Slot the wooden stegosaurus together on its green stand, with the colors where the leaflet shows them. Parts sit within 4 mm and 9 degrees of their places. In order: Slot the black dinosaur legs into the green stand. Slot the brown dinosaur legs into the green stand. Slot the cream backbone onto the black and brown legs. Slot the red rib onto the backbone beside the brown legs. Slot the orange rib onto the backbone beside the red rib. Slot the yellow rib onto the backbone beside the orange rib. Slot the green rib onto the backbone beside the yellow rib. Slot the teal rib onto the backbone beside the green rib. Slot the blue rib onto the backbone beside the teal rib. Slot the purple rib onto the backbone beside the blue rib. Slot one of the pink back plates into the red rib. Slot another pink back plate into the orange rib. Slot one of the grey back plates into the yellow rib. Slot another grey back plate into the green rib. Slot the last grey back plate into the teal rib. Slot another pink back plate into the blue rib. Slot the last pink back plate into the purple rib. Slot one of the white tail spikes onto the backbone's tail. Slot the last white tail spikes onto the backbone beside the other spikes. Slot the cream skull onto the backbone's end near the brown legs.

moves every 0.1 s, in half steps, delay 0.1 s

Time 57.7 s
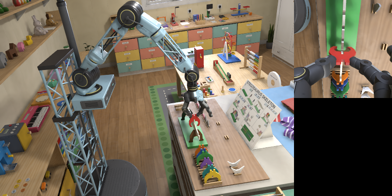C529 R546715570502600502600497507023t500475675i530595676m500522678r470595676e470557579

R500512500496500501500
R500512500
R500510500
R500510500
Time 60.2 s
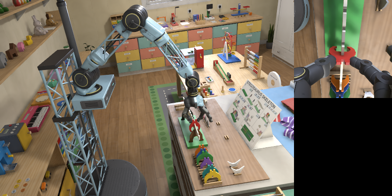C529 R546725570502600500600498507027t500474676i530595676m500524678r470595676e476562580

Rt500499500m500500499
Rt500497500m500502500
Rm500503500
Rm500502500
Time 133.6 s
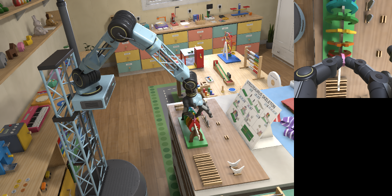C529 R546718569509597521599489507000t500489675i530596676m500511677r470595676e462564548

Re504504499
R500504500
hold
hold
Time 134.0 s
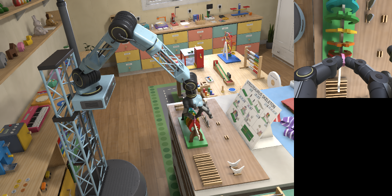C529 R546719569509597521599489507000t500489675i530596676m500511677r470595676e462565548

hold
Rt500525487i500499500m500461475
Rt500511495m500481491
Rt500499500i500501500m500499500
Ri500501500m500501500
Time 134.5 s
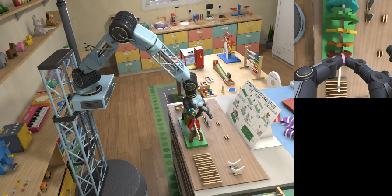C529 R546719569509597521599489507001t500488675i530595676m500512678r470595676e462565548

hold
Rt500500499
Rt500498500m500500499
Rt500496500m500502499
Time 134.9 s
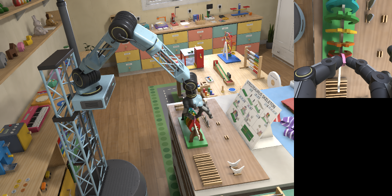C529 R546719569509597521599489507004t500487675i530596676m500514678r470595676e462565548

Rt500496500
hold
Rt500497500
R500482500t500495501i500513493m500504501r500513493
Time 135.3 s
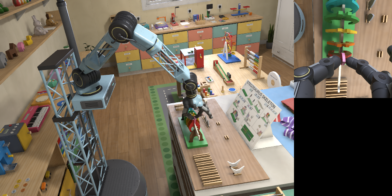C529 R546719569509597521599489507009t500483675i530596676m500516677r470595676e462565548

R500456500t500497501i500517490m500502501r500520489
R504434516t500496501i500516490m500504501r500520488
R512430538i500514490r500515489
R521460567t500497500i500513490r500510492
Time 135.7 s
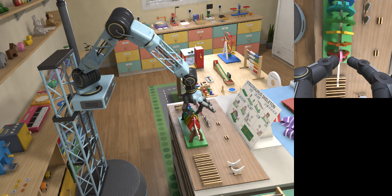C529 R547708572510597521599489507017t500479676i530615665m500519678r470617663e458559551

R530504585t500499500r500507494
R532538595i500505495
R534550595t500499500r500502498
R532548595
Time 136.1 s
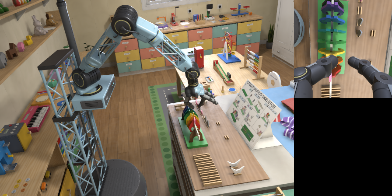C529 R553712590509597521599489507019t500478676i530623658m500520678r470624658e467561561

R532548595501498498500
R533548597
R531548597
R533546597
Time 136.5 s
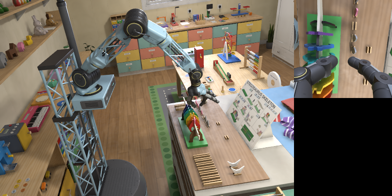C529 R560722610509597522599489508020t500477676i530624657m500520678r470624657e479569571

R532548595
R532548595
R532548593
R530548594
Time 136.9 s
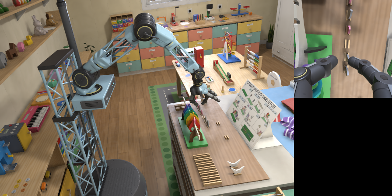C529 R566732629509597522599489508020t500477676i530624657m500520678r470624657e489578585

R531550589
R524556570
R515562542
R504554516
